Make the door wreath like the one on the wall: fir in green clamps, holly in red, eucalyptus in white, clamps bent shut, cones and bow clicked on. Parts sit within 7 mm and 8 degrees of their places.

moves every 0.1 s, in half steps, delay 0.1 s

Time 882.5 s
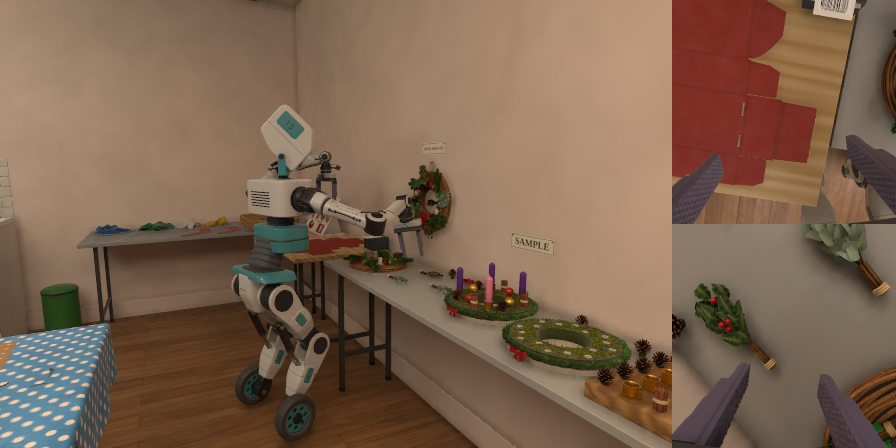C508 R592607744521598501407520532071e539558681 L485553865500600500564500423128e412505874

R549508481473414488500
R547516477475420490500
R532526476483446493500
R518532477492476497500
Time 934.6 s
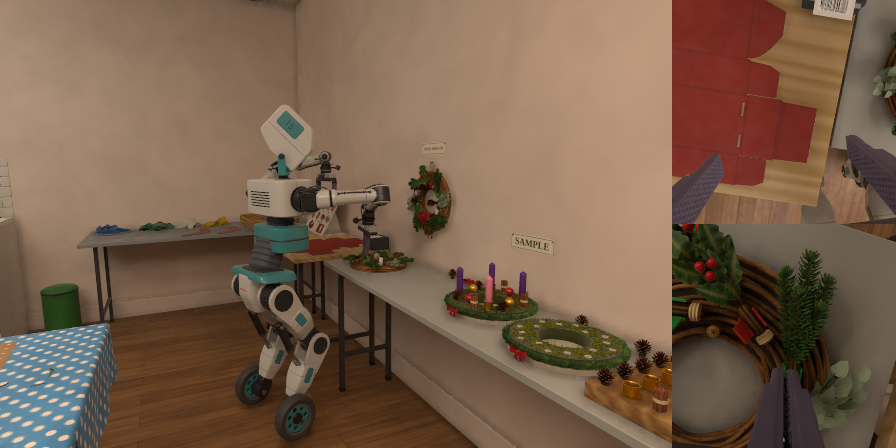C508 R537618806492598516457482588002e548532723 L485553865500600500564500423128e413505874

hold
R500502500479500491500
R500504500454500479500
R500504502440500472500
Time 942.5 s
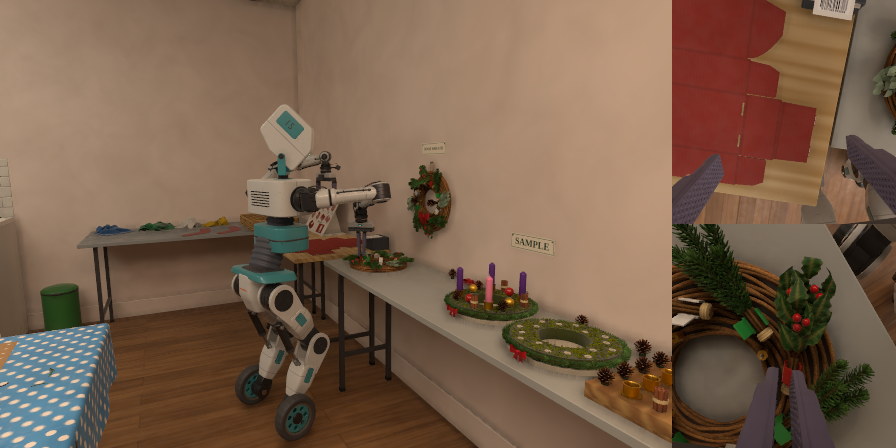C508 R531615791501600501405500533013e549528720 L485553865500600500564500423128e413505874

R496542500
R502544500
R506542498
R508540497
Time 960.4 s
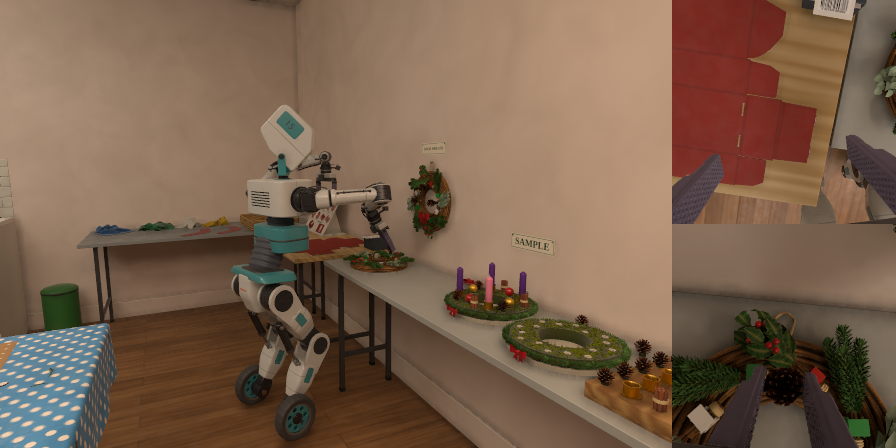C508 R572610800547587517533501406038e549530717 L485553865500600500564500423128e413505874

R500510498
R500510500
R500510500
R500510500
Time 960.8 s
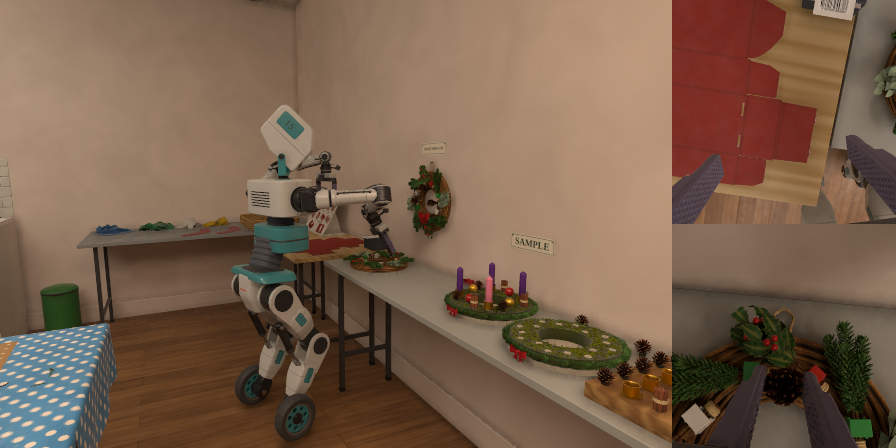C508 R572613800547587517533501406038e549531717 L485553865500600500564500423128e412505874

R500510500
R500508500
hold
hold
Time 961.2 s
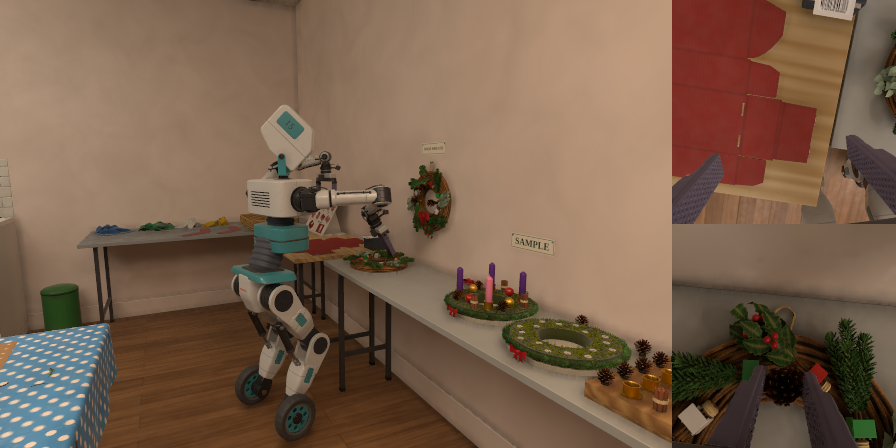C508 R572614800547587517533501406038e549532717 L485553865500600500564500423128e412505874

hold
R500510500
R500522500
R500526500
R500534500498500500500
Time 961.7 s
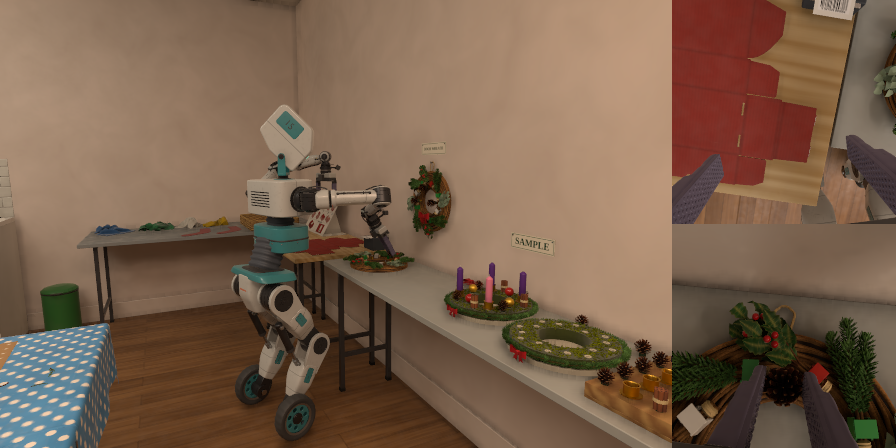C508 R572615800548586517533501406038e549533718 L484553865500600500564500423128e413505874

hold
R500534498
hold
hold
R500514500
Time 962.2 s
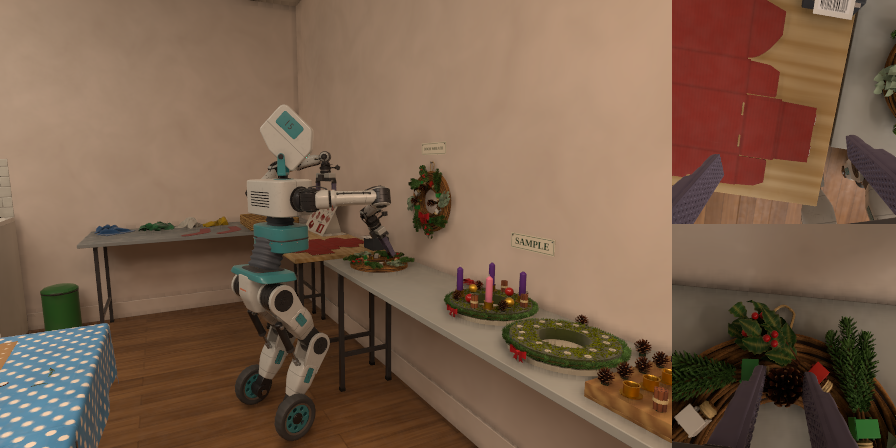C508 R572616800549585517532500405038e549534718 L484553865500600500564500423128e412505874

R500502500498498504510
R500500500498500504506
R500498500500500502500
hold
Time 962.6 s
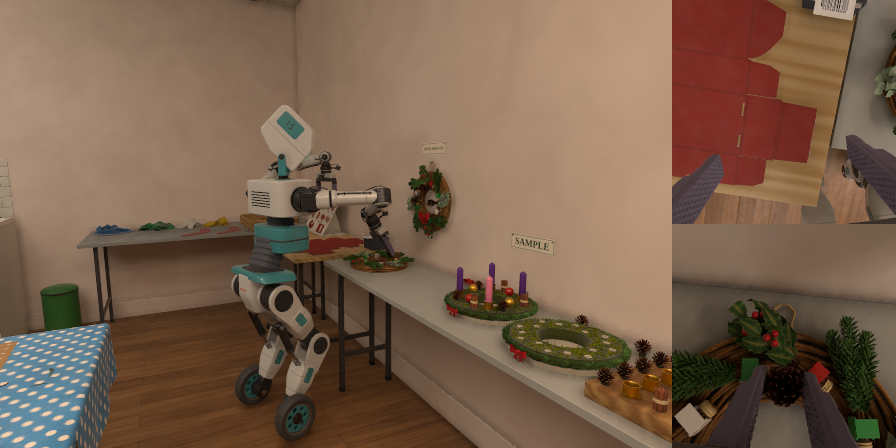C508 R572616800548586516533500405038e549533718 L485553866500600500564500423128e413505874

hold
hold
R498498500
R492484497
R480464493
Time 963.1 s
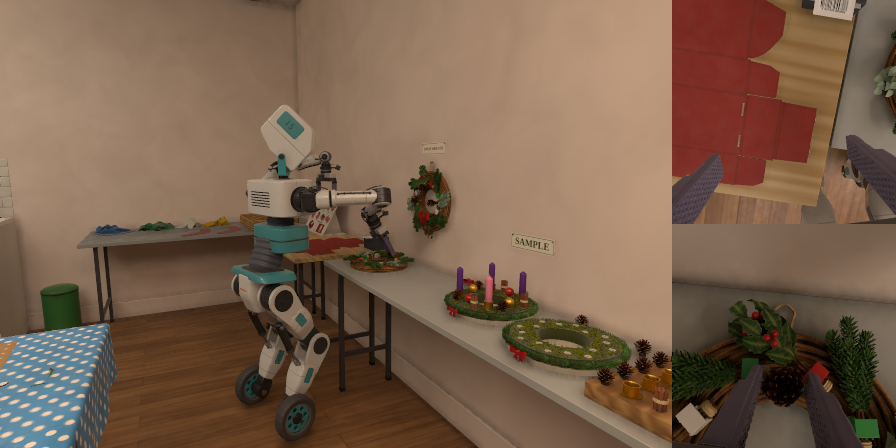C508 R572616800547586517533500405044e549533718 L485553865500600500564500423128e413505874

R463434484
R452410475500498500500
R447400463500494500500e495448454
R449400451498492500500e492448442
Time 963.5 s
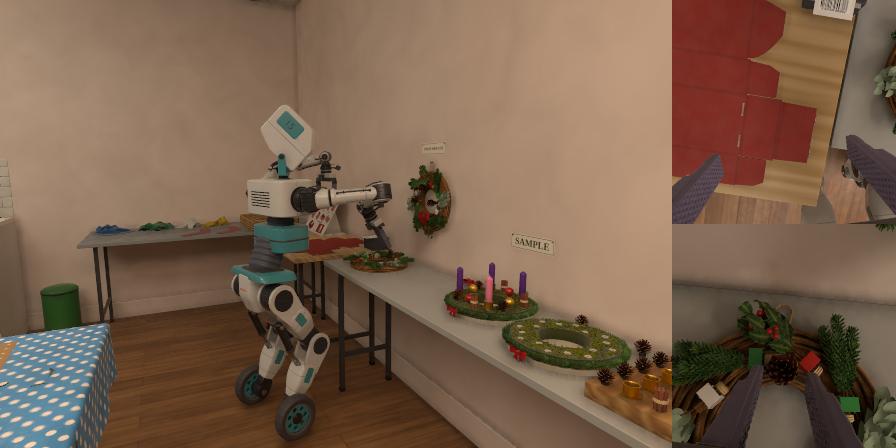C508 R564602796547586517533501406044e549527713 L485553865500600500564500423128e413505874

R450404447498490500500e488456441
R452412449498490500500e486464443
R463432460498492502500
R476456474
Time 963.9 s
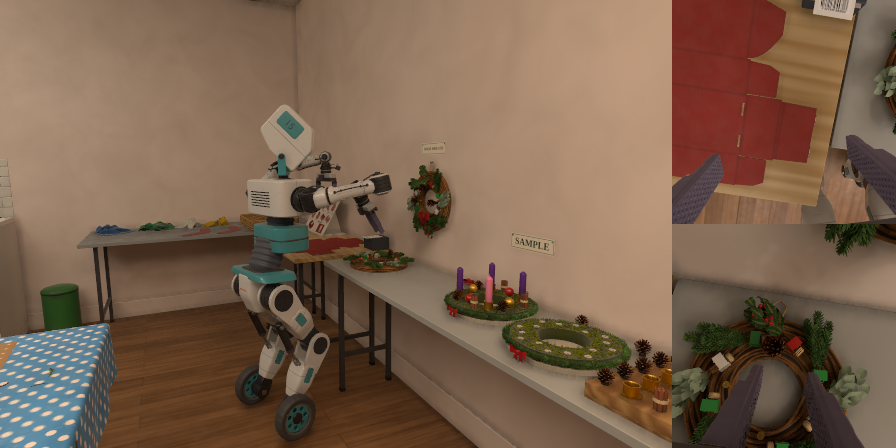C508 R553581786546586521540500408044e546517701 L485553865500600500564500423128e412505874

R489478487498498500500
hold
R500500500500500500500
hold
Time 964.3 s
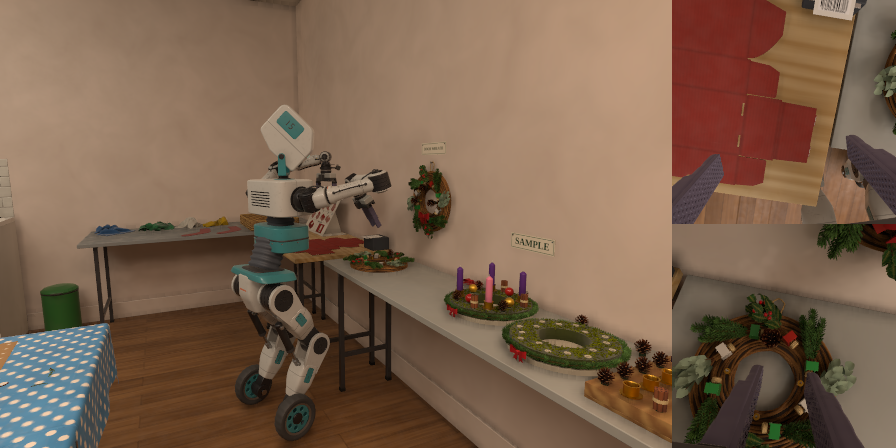C508 R550575782546586521542500409044e545515697 L485553865500600500564500423128e412505874

E503500
E519498
E548496
E581493
E606492
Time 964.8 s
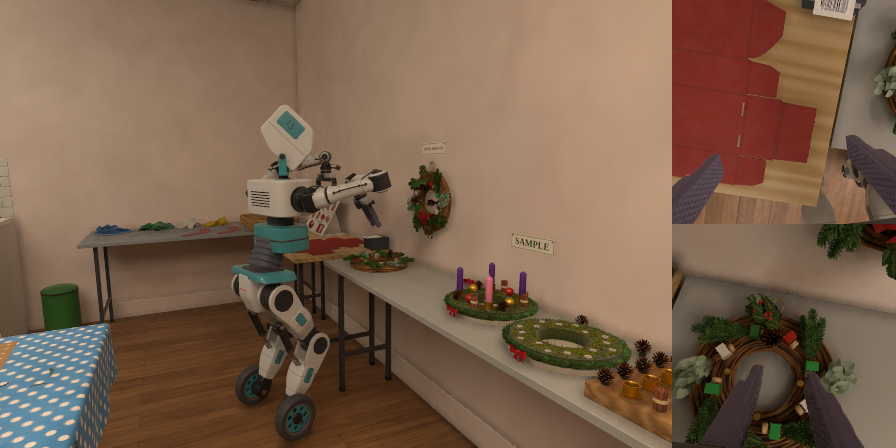C508 R550575782546586521542500409044e545515697 L485553865500600500564500423128e412505874

E615491
E604492
E575494
hold
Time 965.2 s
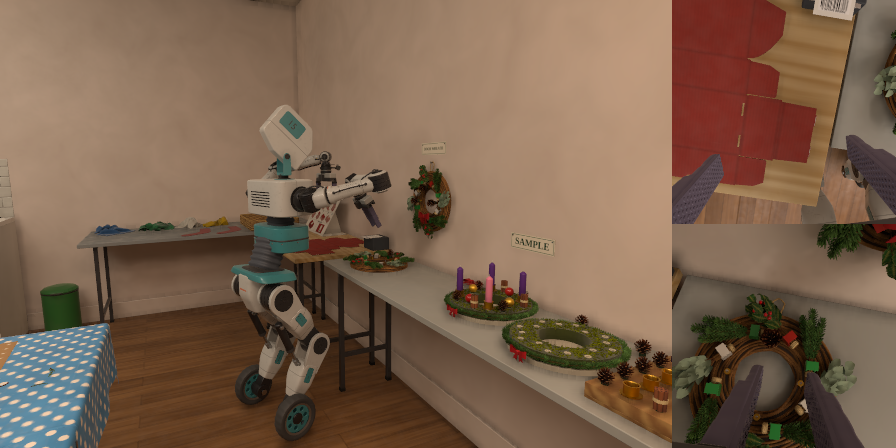C508 R550575782546586521542500409044e545515697 L485553865500600500564500423128e412505874

hold
hold
hold
hold
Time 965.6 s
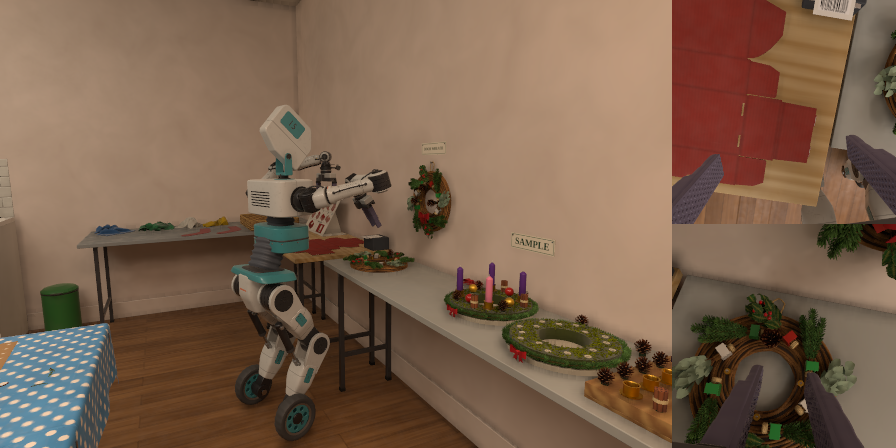C508 R550575782546586521542500409044e545515697 L485553865500600500564500423128e412505874

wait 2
B500500499
B498500495
B497500489
B495500482
B494500476
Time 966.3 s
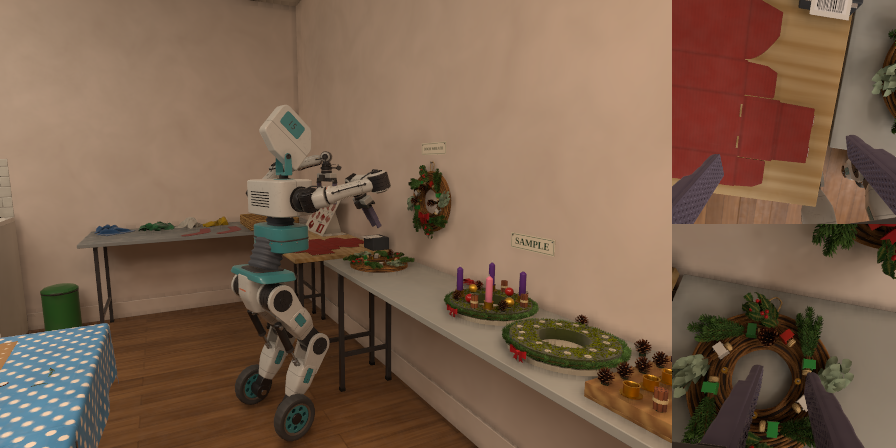C508 R550575780546586521541500409044e544515695 L486553864500600500563500422128e414505874

R501500498 L501500498 B492500470
R499500497 B491500465
R499500497 B489501459
B488501454
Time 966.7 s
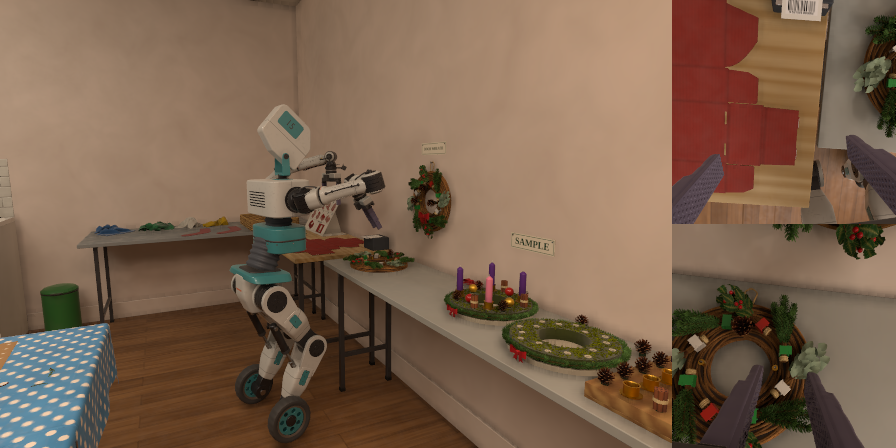C508 R550575766548586517533500406044e536515682 L493553856500600500556500417128e422505872

L500500500 B487501449
B485500445
B484501440
B483501436
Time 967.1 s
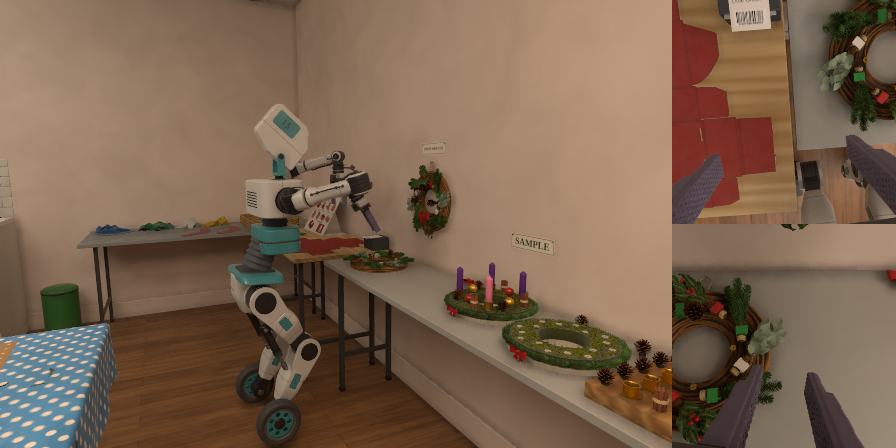C508 R546575743550586509518500402044e519515662 L504553841500600500543500410128e436505867

R500500500 L500500500 B482501432
R501500498 B481501428
B481502425
B480502423
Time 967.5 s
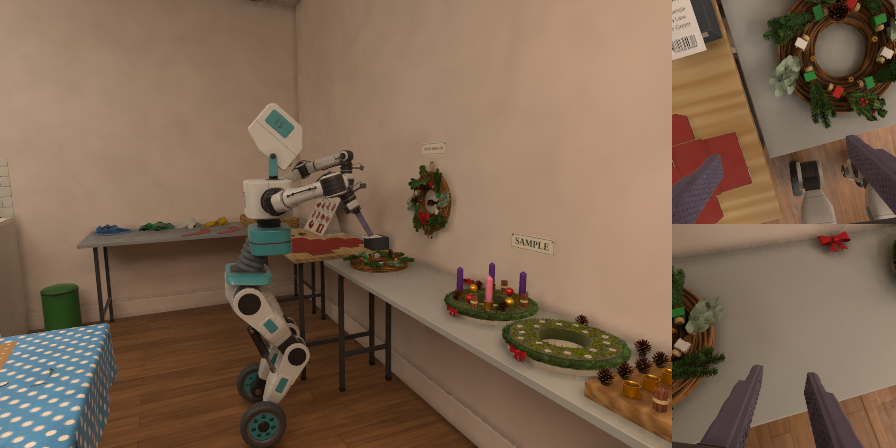C508 R535575714550586499497500400044e492515640 L514553818500600500523500403128e454505858

L500500500 B479501420
B478501418
B478502417
B478502416
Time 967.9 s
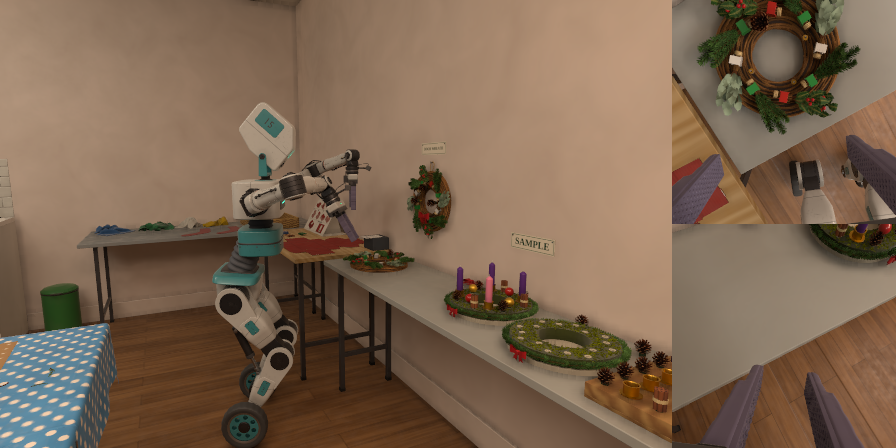C508 R516575683549586487473500404044e456515621 L520553788500600500499500400128e471505842

B478502415
B478502415
B478502416
B478501417
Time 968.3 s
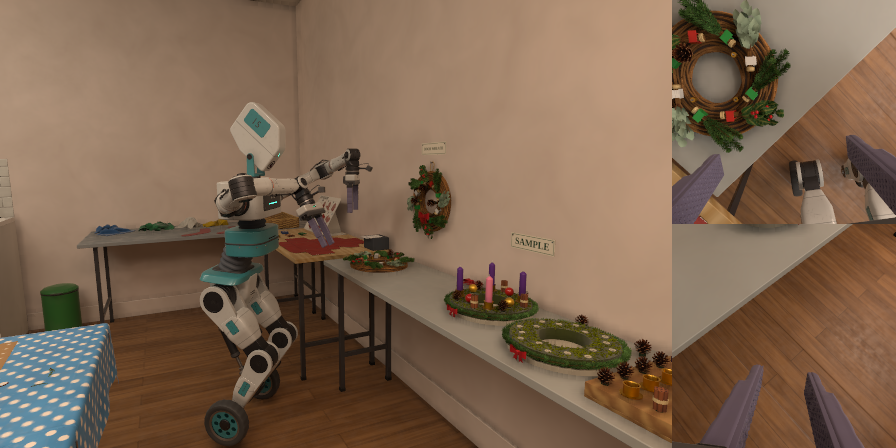C508 R487575656544586475450500414044e413515612 L518553757500600500473500404128e485505821

B478501417
B479502419
B479502421
B480501424
